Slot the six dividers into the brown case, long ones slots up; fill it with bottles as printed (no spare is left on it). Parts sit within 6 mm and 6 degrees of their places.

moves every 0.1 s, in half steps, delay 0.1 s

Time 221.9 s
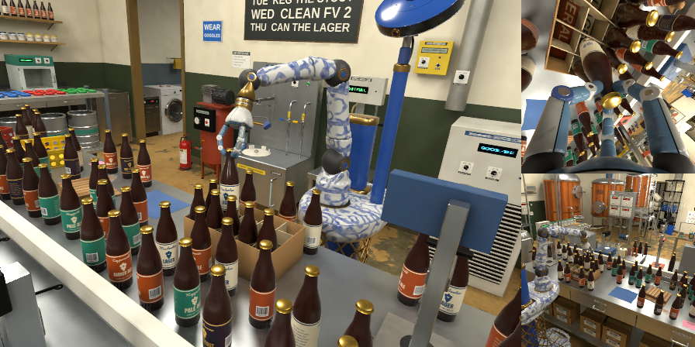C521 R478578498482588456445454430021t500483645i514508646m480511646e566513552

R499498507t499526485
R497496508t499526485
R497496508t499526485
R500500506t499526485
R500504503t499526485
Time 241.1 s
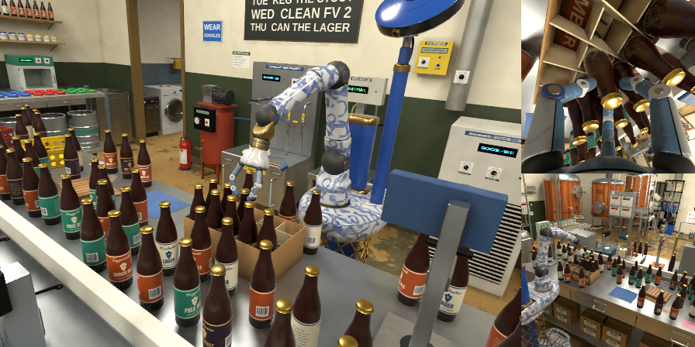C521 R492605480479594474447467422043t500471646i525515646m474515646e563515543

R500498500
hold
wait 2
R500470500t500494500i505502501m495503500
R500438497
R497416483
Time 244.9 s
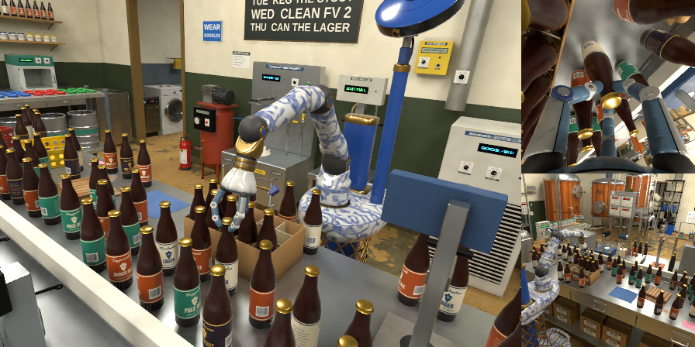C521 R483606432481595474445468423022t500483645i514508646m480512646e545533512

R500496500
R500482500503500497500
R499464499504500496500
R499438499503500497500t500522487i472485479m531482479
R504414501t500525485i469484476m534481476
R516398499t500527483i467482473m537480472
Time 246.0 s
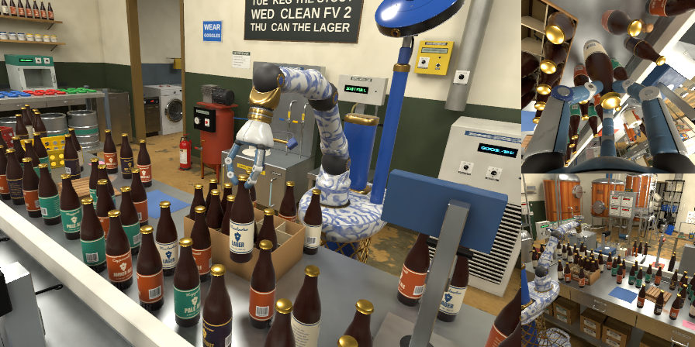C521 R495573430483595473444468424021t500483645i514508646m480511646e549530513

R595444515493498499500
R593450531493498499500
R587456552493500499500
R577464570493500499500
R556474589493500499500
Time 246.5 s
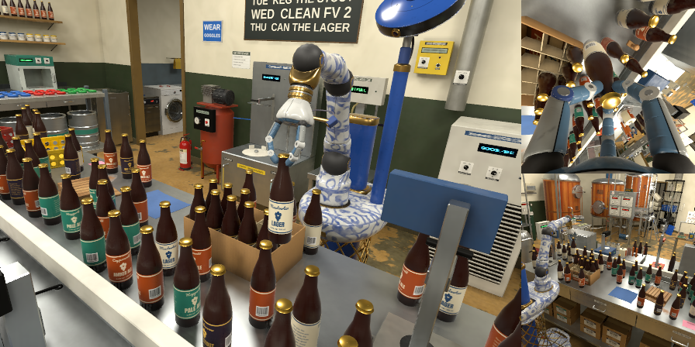C521 R520560439484593466444463426021t500483645i514508646m480511646e566516533

R533482600493500499500
R502494606494498497500
R478508605496498499500
R455524594497500497500
R442534581499500499500
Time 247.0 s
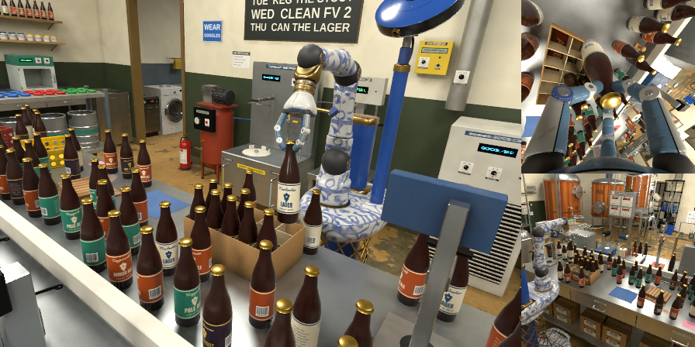C521 R521560463485591460444459428021t500483645i514508646m480511646e576513554

R435542568
R437544555
R454536538
R470524524t499526484i466483473
R486510514
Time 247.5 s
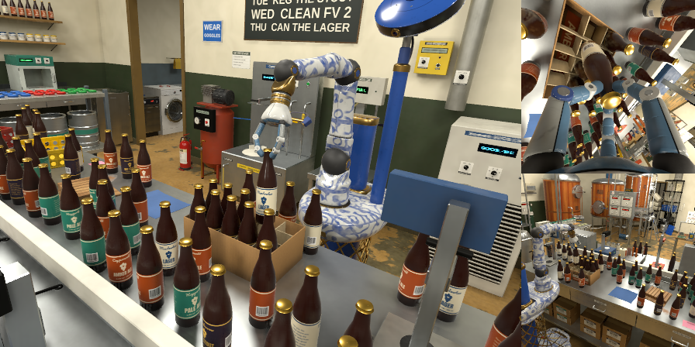C521 R507571477485591460444459428021t500483645i514508646m480511646e577513558

hold
hold
hold
R500498500
R499502499
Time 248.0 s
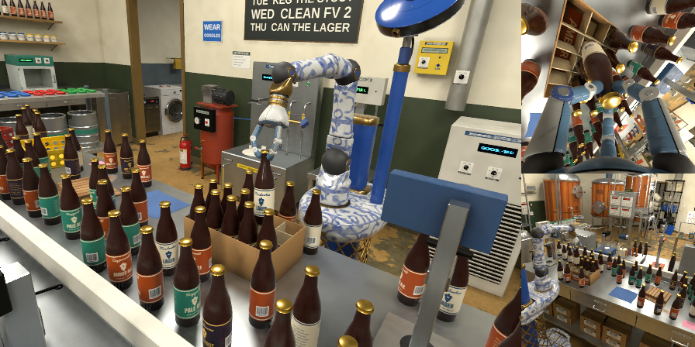C521 R506572479485591461444459428021t500483645i514508646m480511646e576513558

R500504497
R499506496
R497506497
R497506497
R497506497
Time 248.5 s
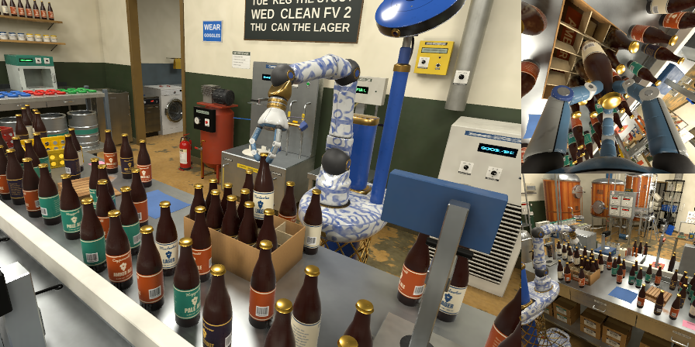C521 R505574478485591461444460428021t500483645i514508646m480511646e576513557

R499506496
R497506497
R499506499
R499506499
R500506500
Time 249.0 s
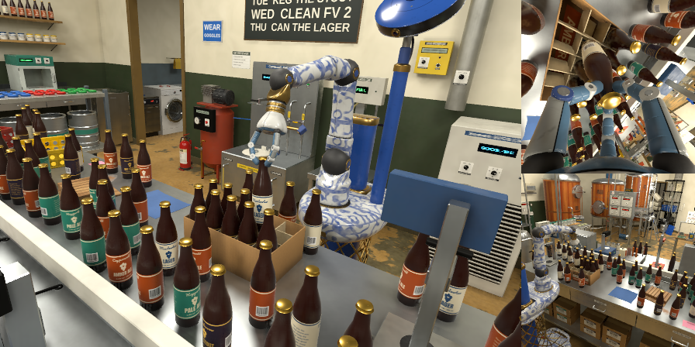C521 R505577477485591461444459428021t500483645i514508646m480511646e575513556

R500506503
R500502506t499526484i466483473m538480471
R499498507
R499496507
R500498508
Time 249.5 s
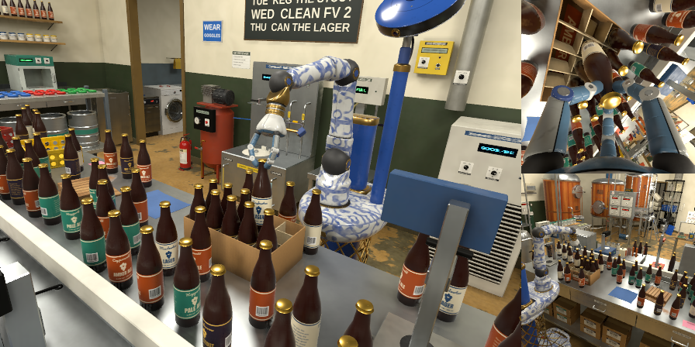C521 R504578477485591461444460428021t500483645i514508646m480511646e575513556

R500500508
R500502506
R500504503
R499506501
hold
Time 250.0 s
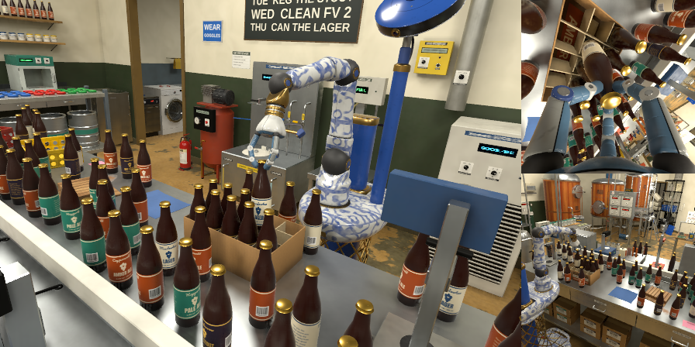C521 R504580479485591461444459428021t500483645i514508646m480511646e575513557

R501500501
hold
hold
hold
R503498492504500501500
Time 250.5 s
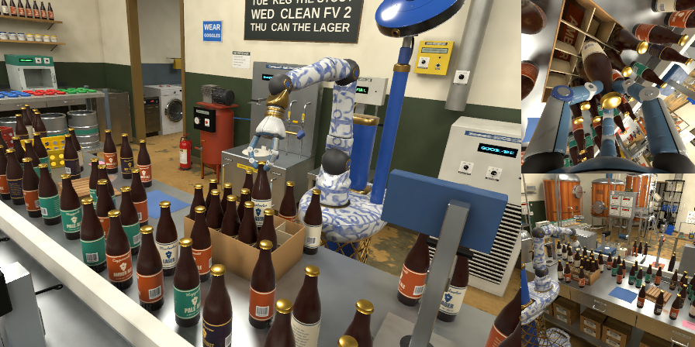C521 R504580479485591461444460428021t500483645i514508646m480511646e575513556

R504500482510500504500t499526484m538480470
R504504476513500504500t499526484
R504506476513500504500t499526484
R506504477514500506500t499526484
R506506477514500506500t499526484
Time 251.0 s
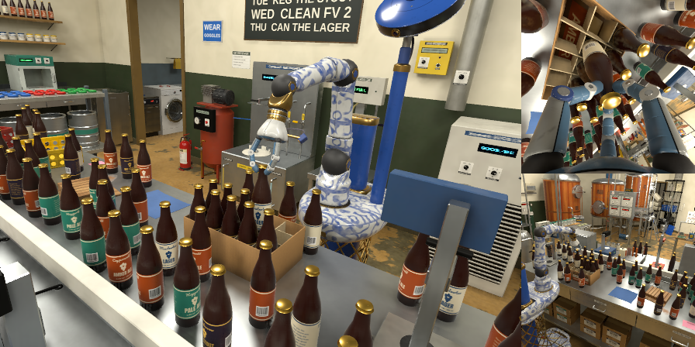C521 R505582474483594470445465424021t500483645i514508646m480511646e573513552

R506512480513500504500t499525484
R504522484508500503500t499525484
R503542492504500501500t499525484i467483473
R501558499t499525485m539480470
R500564500t499525485
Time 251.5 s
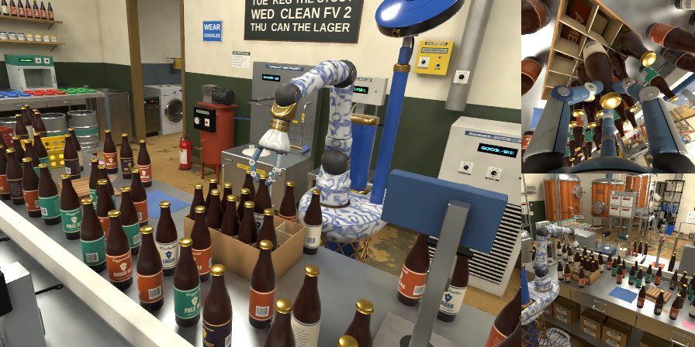C521 R506590470481596478446471421021t500483645i514508646m480511646e570514546

R500560503t499525485
R501546501t499525484m539480469
R501530501t499525485
R501520501t499525485
R501516501t499525485
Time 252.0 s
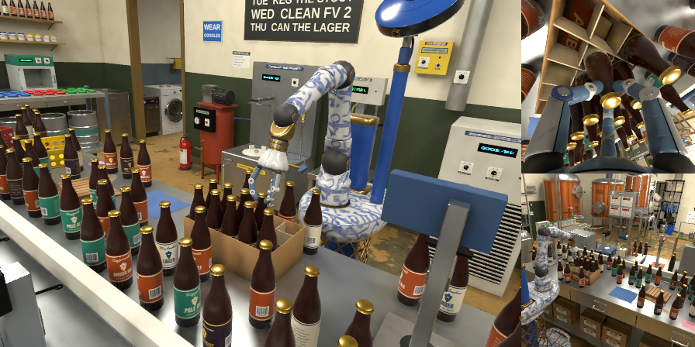C521 R506603470481596478446471421021t500483645i514508646m480512646e567514543

R500508500t499525485
Rt499525485m538481471
Rt499525485
Rt499525485
R500496500t499525485m538480470
Rt498525485i467484474
Rt498525485m539480469
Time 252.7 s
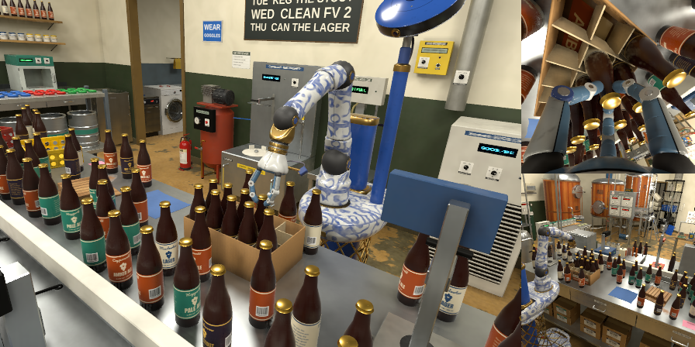C521 R506605470481595478446471421021t500483645i514508646m480512646e567514542

Rt498525485
Rt498525485
R500500500t499517491i476489485m528486483
Rt500504498i494497497m507496497
Rt500499500i501500500m499500500
Rt500499500i501500500m500501500
Rt500499500i501501500m500501500
Rt500498500i502501500m499501500
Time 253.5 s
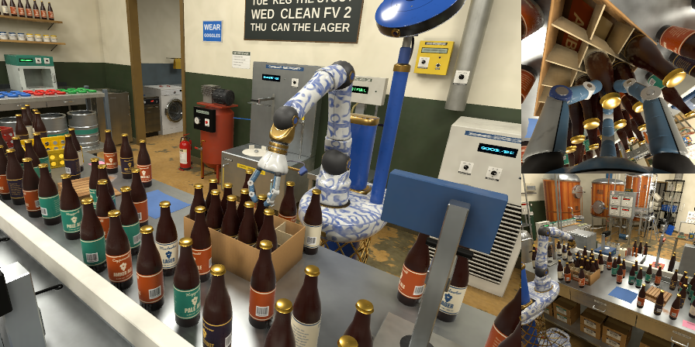C521 R506605470480595478446470421026t500481646i516509646m478513647e567514542

Rt500493500i508505500m495503500
Rt500488500i510506500m493504499
Rm494503499
Rt500496501m498501500
Rm502499500
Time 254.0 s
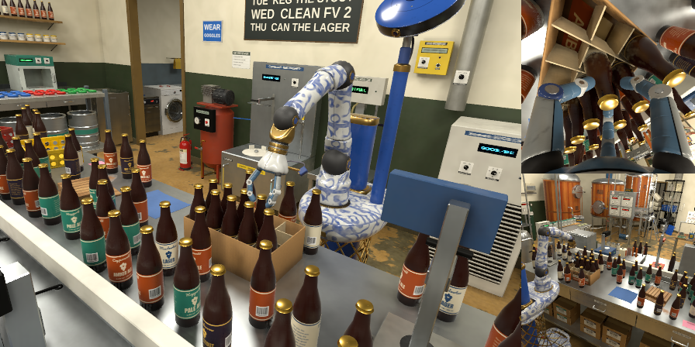C521 R506605470480595478446470421046t500469646i525515646m471517646e567514542

hold
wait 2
R500476500t500496500i504502500m497502500
R501450501t500494500i505503500m496502500
R513426507i504502500m496502500
R528418514499500501500t500498500
